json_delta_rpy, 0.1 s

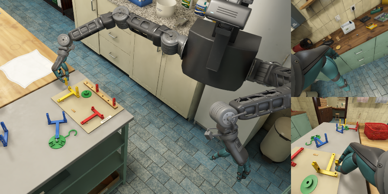R 313 -759 92, 13 49 -86, 92 -39 -8, 2, tips 16 35 124, 15 60 126, 7 44 66, -10 42 59. L 590 191 316, 5 -9 -99, -24 -97 7, 96, tips 15 12 123, 21 -106 124, 4 -106 125, -13 -107 122. Base. Camera 1172 71 1149, -65 -25 -72, -43 90 8

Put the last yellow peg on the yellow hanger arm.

{"right": {"position": {"x": -1.8, "y": 2.2, "z": 0.8}, "rotation": {"roll": 2.8, "pitch": -0.9, "yaw": 1.7}, "grip": 0.00}}
